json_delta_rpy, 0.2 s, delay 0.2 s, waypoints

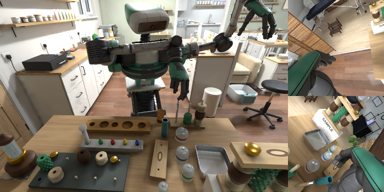R 437 76 213, 4 -13 -99, 100 5 3, 48, tips 15 15 125, 24 78 126, 6 78 126, -10 40 66, -21 39 60. L 342 448 431, 0 0 -100, -95 -30 0, 96, tips 15 12 123, 21 -106 124, 4 -106 125, -13 -107 122, -28 -104 102. Base. Camera 949 -157 530, -85 13 -51, 17 99 -2

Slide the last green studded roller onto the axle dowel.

{"right": {"position": {"x": 22.1, "y": -105.3, "z": -8.8}, "rotation": {"roll": 1.1, "pitch": 0.1, "yaw": -2.8}, "thumb": {"thumb_x": 0.1, "thumb_y": -0.5, "thumb_z": 0.0}, "index": {"index_x": 0.0, "index_y": 0.1, "index_z": 0.0}, "middle": {"middle_x": 0.0, "middle_y": 0.9, "middle_z": 0.0}, "ring": {"ring_x": -0.1, "ring_y": 0.0, "ring_z": -0.4}, "little": {"little_x": 0.4, "little_y": -0.6, "little_z": 0.1}}, "left": {"position": {"x": 0.2, "y": -0.8, "z": 0.1}, "rotation": {"roll": -0.2, "pitch": -0.2, "yaw": -0.7}}, "base": {"forward": 0.0, "left": 0.2, "turn_left": 0.0}}
